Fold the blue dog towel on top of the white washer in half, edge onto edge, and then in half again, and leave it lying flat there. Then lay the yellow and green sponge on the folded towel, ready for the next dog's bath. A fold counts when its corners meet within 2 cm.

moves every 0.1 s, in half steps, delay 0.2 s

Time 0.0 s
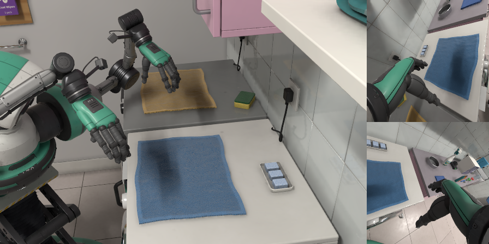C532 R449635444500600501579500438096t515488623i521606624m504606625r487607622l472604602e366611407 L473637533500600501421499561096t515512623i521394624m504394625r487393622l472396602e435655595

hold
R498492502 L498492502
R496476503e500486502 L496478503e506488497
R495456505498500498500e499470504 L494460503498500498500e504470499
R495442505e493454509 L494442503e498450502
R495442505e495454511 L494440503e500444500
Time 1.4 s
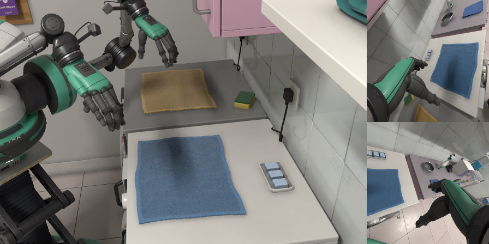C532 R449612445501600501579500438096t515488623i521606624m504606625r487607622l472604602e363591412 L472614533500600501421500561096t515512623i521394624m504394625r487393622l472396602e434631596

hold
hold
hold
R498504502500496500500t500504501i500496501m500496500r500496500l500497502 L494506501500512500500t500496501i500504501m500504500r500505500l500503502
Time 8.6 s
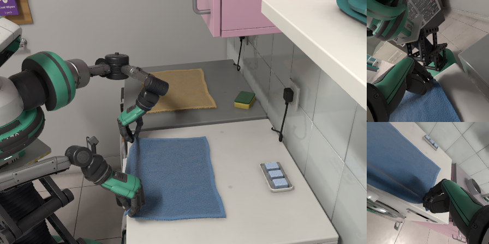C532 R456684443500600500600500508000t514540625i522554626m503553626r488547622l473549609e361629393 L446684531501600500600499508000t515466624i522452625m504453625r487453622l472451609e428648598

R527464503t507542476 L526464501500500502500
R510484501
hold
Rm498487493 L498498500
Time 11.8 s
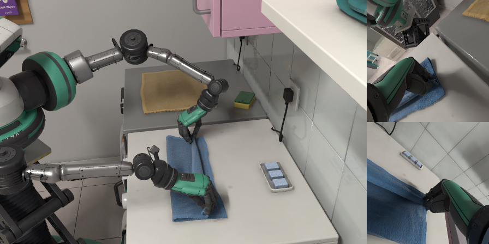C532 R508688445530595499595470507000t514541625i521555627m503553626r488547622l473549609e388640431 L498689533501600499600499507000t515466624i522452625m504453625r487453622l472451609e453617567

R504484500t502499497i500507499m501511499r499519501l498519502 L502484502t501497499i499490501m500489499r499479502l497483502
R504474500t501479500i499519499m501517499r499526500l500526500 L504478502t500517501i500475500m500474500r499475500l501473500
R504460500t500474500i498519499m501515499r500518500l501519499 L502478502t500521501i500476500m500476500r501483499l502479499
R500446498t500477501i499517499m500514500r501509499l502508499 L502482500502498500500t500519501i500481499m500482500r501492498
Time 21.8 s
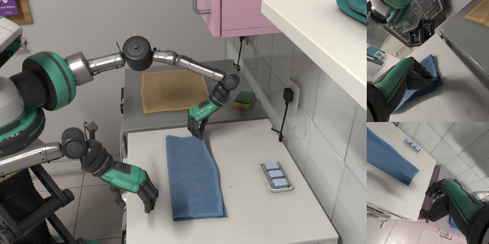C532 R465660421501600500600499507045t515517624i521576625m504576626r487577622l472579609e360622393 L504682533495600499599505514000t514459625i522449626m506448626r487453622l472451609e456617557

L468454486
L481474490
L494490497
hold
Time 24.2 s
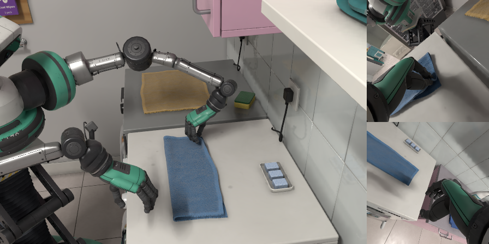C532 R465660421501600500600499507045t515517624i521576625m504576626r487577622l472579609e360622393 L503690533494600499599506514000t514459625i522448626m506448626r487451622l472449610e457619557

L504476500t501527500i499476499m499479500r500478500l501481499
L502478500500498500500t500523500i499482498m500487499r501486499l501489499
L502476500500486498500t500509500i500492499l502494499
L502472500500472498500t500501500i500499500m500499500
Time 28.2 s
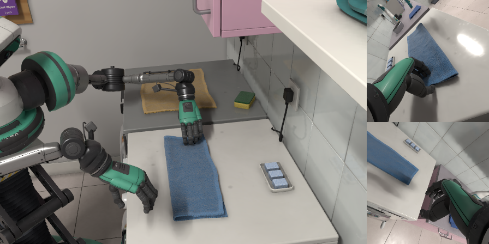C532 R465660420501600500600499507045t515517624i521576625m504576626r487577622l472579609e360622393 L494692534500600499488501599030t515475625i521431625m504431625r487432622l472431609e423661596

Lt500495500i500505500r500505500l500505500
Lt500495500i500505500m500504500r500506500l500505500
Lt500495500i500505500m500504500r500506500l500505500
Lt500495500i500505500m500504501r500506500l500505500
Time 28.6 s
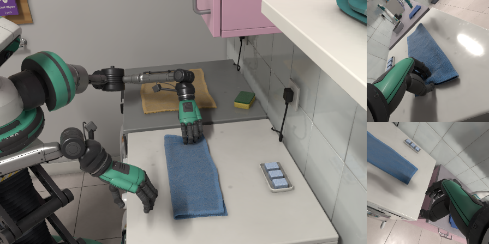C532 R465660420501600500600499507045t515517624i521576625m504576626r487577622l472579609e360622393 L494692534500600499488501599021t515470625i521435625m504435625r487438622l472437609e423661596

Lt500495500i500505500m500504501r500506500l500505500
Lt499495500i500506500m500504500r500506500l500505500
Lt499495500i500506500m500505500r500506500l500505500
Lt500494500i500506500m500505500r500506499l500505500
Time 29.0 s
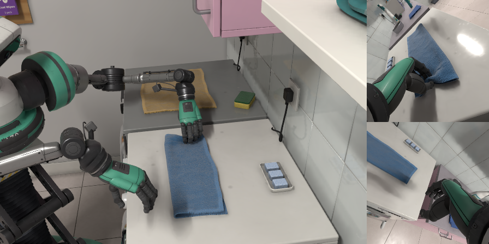C532 R465660420501600500600499507045t515517624i521576625m504576626r487577622l472579609e360622393 L494692534500600499488501599009t515464625i521441626m504441625r487446622l472444609e423661596

Lt500493499i500501499m500505500r500506499l500505500
L498510504t500491499i500500499m500505500l500505500
L498500504t500495499m500503500
L500488502t502482493i500511497m500504498r500498500l501499500
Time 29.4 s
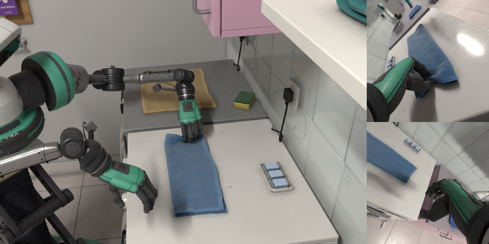C532 R465660420501600500600499507045t515517624i521576625m504576626r487577622l472579609e360622393 L494692534500600500488500599005t515462626i521442626m504443626r487452622l472450609e423661596

L501468494t504468484i499519493m501509495
L502450484t506459476i498525489m501512493
L503442470
L504446463t505461477
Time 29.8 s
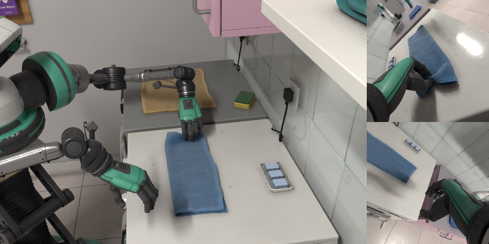C532 R465660421501600500600499507045t515517624i521576625m504576626r487577622l472579609e360622393 L495686533500600500488500599000t515459624i521443626m504444625r487450622l473449609e425659596

L503466473m500510495r500501500
hold
hold
Lm501510495
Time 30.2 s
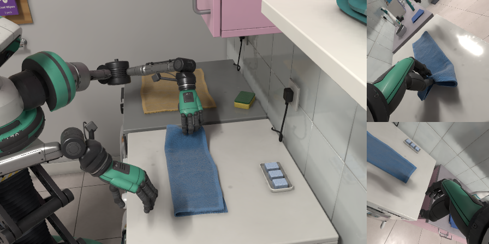C532 R465660420501600500600499507045t515517624i521576625m504576626r487577622l472579609e360622393 L495679528500600501488499599000t516458624i523443626m503446625r487451622l473448609e429653595

hold
hold
L499492494
L500482486
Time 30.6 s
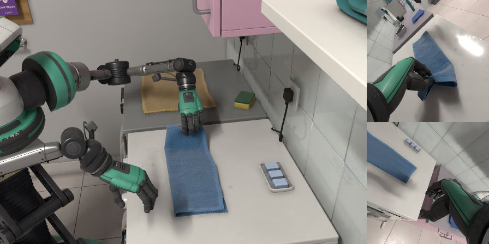C532 R465660420501600500600499507045t515517624i521576625m504576626r487577622l472579609e360622393 L495679528500600501488499599000t516458624i523443626m503446625r487451622l473448609e429654595

L504462467
L508442447
L508428433
L508424429
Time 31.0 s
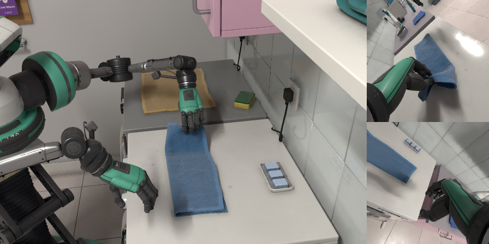C532 R465660421501600500600499507045t515517624i521576625m504576626r487577622l472579609e360622393 L496672521500600501488499599000t516458624i523443626m503446625r487451622l473448609e433645595

L509430424498498498500e525352471
L513438418e523370453
L512458408e529396434
L515476400
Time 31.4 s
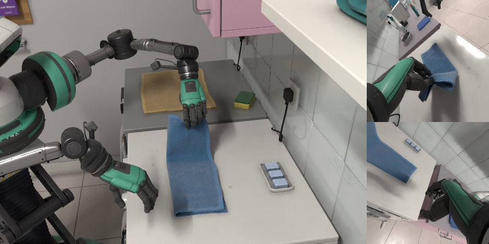C532 R465660421501600500600499507045t515517624i521576625m504576626r487577622l472579609e360622393 L498658506500600501487499599000t516458624i523443626m503446625r487451622l473448609e439617588

L512502398
L513522400
L511540406
L512554412
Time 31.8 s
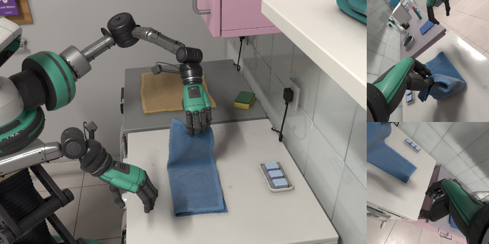C532 R465660420501600500600499507045t515517624i521576625m504576626r487577622l472579609e360622393 L501658483500600501488499599000t516458624i523443626m503446625r487451622l473448609e446603572

L511564418
L509572424
L508574431e527532440
L507570439498500498500
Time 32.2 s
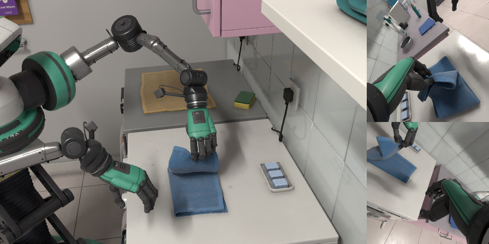C532 R465660421501600500600499507045t515517624i521576625m504576626r487577622l472579609e360622393 L503669469500600501488499599000t516458624i523443626m503446625r487451622l473448609e452603556

L506562451
L504552463498498498500
L501540476
L502524486
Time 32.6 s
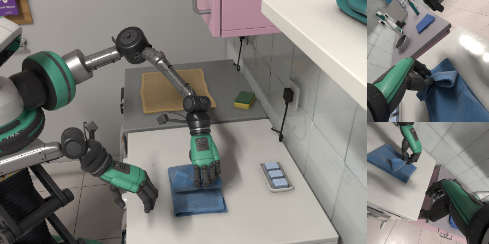C532 R465660421501600500600499507045t515517624i521576625m504576626r487577622l472579609e360622393 L505683457500600500487500599000t516458624i523443626m503446625r487451622l473448609e456610546

L501514494
hold
hold
hold
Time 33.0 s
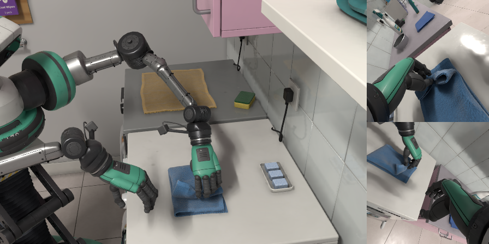C532 R465660421501600500600499507045t515517624i521576625m504576626r487577622l472579609e360622393 L505686456500600500487500599000t516458624i523443626m503446625r487451622l473448609e457612544

L499472506
L497444512
L496426515
L495430513
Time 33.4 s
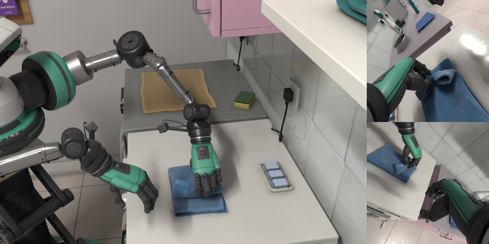C532 R465660420501600500600499507045t515517624i521576625m504576626r487577622l472579609e360622393 L505680457501600500487501599000t516458624i523443626m503446625r487451622l473448609e456609546

L500450498e497494506
L502476482
L501514476
L501536474
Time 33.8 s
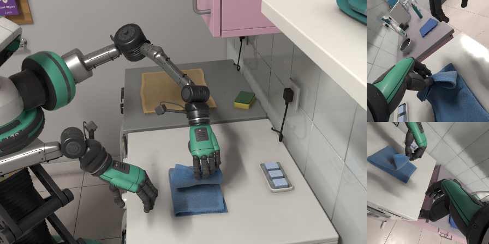C532 R465660421501600500600499507045t515517624i521576625m504576626r487577622l472579609e360622393 L504670457501600500487500599000t516458624i523443626m503446625r487451622l473448609e455607547

L500554480
L500556484
L501552490
L501542492
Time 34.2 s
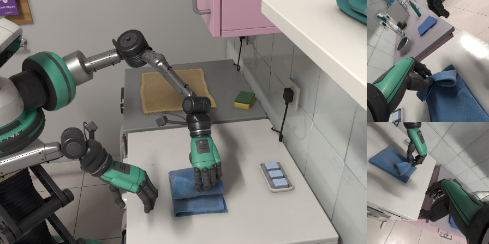C532 R465660421501600500600499507045t515517624i521576625m504576626r487577622l472579609e360622393 L505680453500600500487500599000t516458624i523443626m503446625r487451622l473448609e457611543

L500524496
hold
hold
L500498500
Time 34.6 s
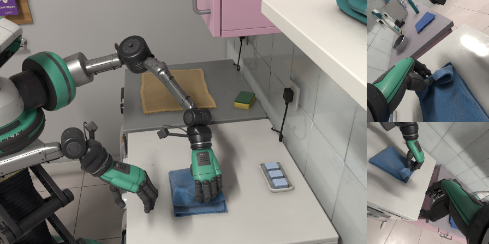C532 R465660421501600500600499507045t515517624i521576625m504576626r487577622l472579609e360622393 L505686451500600500487500599000t516458624i523443626m503446625r487451622l473448609e457614541

hold
hold
hold
hold
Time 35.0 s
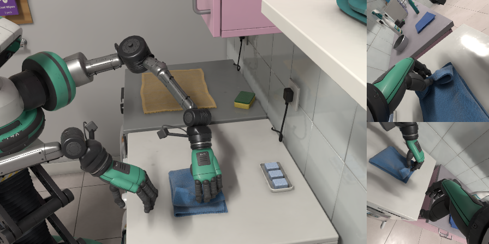C532 R465660421501600500600499507045t515517624i521576625m504576626r487577622l472579609e360622393 L505685451500600500487500599000t516458624i523443626m503446625r487451622l473448609e457614541

L499472506
L499444512
L497422527
L495416543
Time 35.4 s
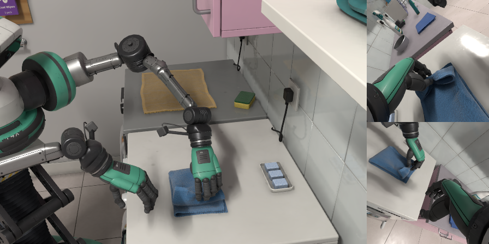C532 R465660420501600500600499507045t515517624i521576625m504576626r487577622l472579609e360622393 L505680452500600500487501599000t516458624i523443626m503446625r487451622l473448609e457611543

L491412559
L488414572
L487422576
L488436574
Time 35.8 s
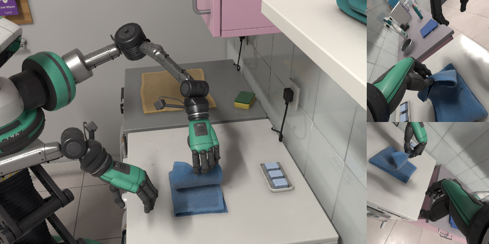C532 R465660421501600501600499507045t515517624i521576625m504576626r487577622l472579609e360622393 L503663464501600499486501599000t516458624i523443626m503446625r487451622l473448609e453605555

L489466558e481494548
L492496535
L497528494
L505552457
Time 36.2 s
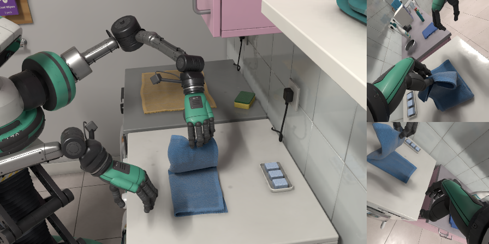C532 R465660421501600500600499507045t515517624i521576625m504576626r487577622l472579609e360622393 L501656476501600499486501599000t516458624i523443626m503446625r487451622l473448609e449604566

L509566435
L510570428
L510570434
L511566442
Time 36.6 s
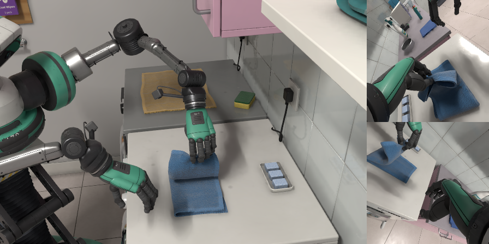C532 R465660420501600500600499507045t515517624i521576625m504576626r487577622l472579609e360622393 L503669463500600500487500599000t516458624i523443626m503446625r487451622l473448609e453606555

L511562454
L510556465
L507548475
L504538485
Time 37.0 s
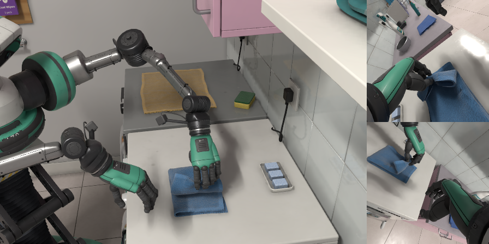C532 R465660421501600500600499507045t515517624i521576625m504576626r487577622l472579609e360622393 L505682454500600500487500599000t516458624i523443626m503446625r487451622l473448609e457611544

L501520494
L500506498
hold
hold
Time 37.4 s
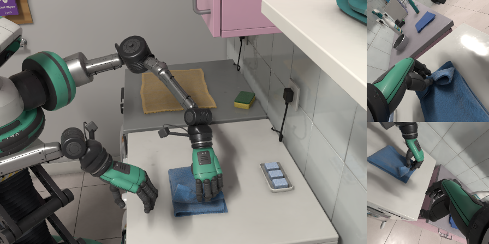C532 R465660421501600500600499507045t515517624i521576625m504576626r487577622l472579609e360622393 L505685452500600500487500599000t516458624i523443626m503446625r487451622l473448609e458614542

hold
L500496500t504462478i497523490r500499500
L500492498t502477489i498511496m501499499r499490502l497491502
L500484496t500511500i499487500m500479501r499474502l498479503
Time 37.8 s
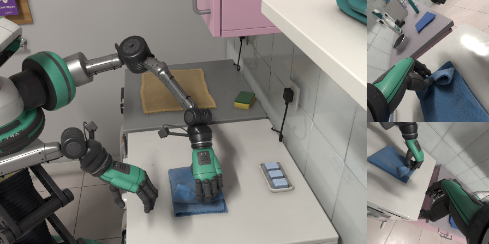C532 R465660421501600500600499507045t515517624i521576625m504576626r487577622l472579609e360622393 L505685452500600500487500599000t515458624i521443626m503446625r487450622l473448609e458614542

L500474496t499536501i500473500m501467501r499466500l499467500
L502452496t500541500i499474500m500471500r501476499l501476498
L501432494t500529499i500479499r502489499l501486497
L500418496t500510498i500491499r501492499l502492498
